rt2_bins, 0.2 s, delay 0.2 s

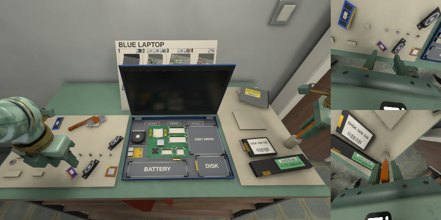R 422 -475 102, 1 0 -100, 84 -54 1, 29. L 333 296 82, 0 0 -100, -5 -100 0, 47. Base. Head -1 47. Camera 151 -1 508, 68 -1 -73, -1 -100 0

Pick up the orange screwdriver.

0 128 128 128 128 128 127 186 128 128 128 128 128 128 146 128 128 128 128 128
